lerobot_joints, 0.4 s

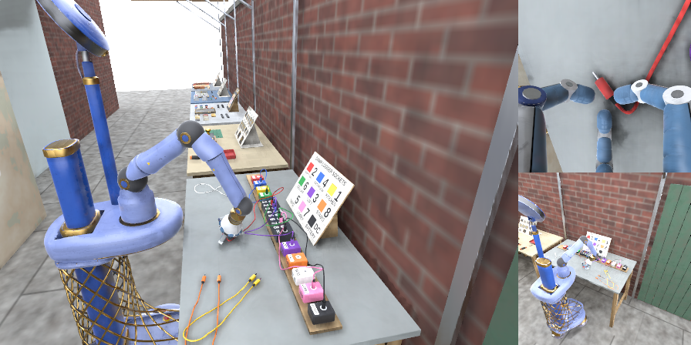R joints 27 48 4 106 21 57 21, 403 -52 856, -28 51 -82, 40 -71 -58, 25, tips 0 -21 132, 18 10 132, -18 10 133. Torso joints 577. Base. Camera 344 -1199 1618, 17 91 -38, 98 -19 -2
{"j1.pos": 26.8, "j2.pos": 48.1, "j3.pos": 4.1, "j4.pos": 105.9, "j5.pos": 21.5, "j6.pos": 57.0, "j7.pos": 20.9, "grip.pos": 18, "thumb_x.pos": 0.0, "thumb_y.pos": -20.9, "thumb_z.pos": 132.3, "index_x.pos": 17.6, "index_y.pos": 10.1, "index_z.pos": 132.4, "middle_x.pos": -18.1, "middle_y.pos": 10.2, "middle_z.pos": 132.7, "t1.pos": 576.9, "forward.pos": 0.0, "left.pos": 0.0, "turn_left.pos": 0.0}

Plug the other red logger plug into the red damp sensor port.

{"j1.pos": 26.3, "j2.pos": 49.6, "j3.pos": 4.1, "j4.pos": 106.2, "j5.pos": 21.8, "j6.pos": 54.7, "j7.pos": 20.7, "grip.pos": 14, "thumb_x.pos": 0.0, "thumb_y.pos": -17.9, "thumb_z.pos": 132.8, "index_x.pos": 14.9, "index_y.pos": 8.5, "index_z.pos": 132.7, "middle_x.pos": -14.6, "middle_y.pos": 8.5, "middle_z.pos": 132.5, "t1.pos": 576.7, "forward.pos": -0.1, "left.pos": -0.1, "turn_left.pos": 0.0}
